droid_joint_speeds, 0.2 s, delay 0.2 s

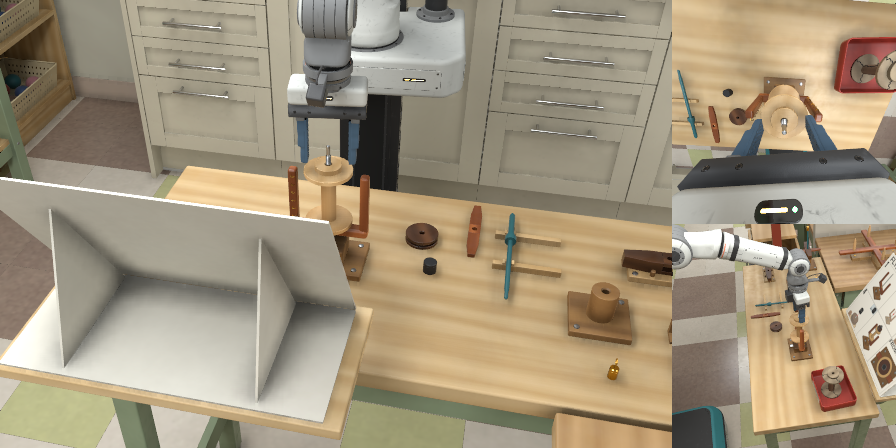R joints 0 40 75 0 64 -3, 700 0 208, 0 0 -100, 5 -100 0, 60. Torso joints 525. Camera 1668 135 830, -79 -10 -61, -12 99 0

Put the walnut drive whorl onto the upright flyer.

[-0.13, -0.18, 0.04, 0.00, 0.15, -0.42, 0.34, 0.000]
